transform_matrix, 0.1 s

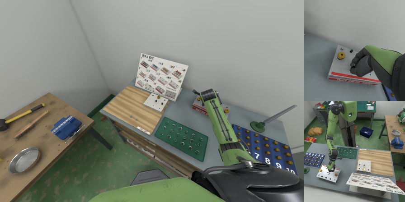R 527 -470 81, 7 -5 -100, 47 -88 8, 4, tips 15 38 124, 23 57 125, 6 58 125, -10 43 56. Base. Camera 126 -12 675, 63 -10 -77, -15 -99 0
matrix: 0.878 0.473 0.069 0.527 0.477 -0.878 -0.050 -0.470 0.037 0.077 -0.996 0.081; gripper: 0.004; thumb: 0.015 0.038 0.124; index: 0.023 0.057 0.125; middle: 0.006 0.058 0.125; ring: -0.010 0.043 0.056
base: 0.000 0.000 0.000

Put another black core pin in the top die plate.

matrix: 0.875 0.480 0.069 0.526 0.483 -0.874 -0.050 -0.470 0.036 0.077 -0.996 0.077; gripper: 0.000; thumb: 0.015 0.049 0.120; index: 0.023 0.051 0.123; middle: 0.006 0.052 0.122; ring: -0.010 0.043 0.055
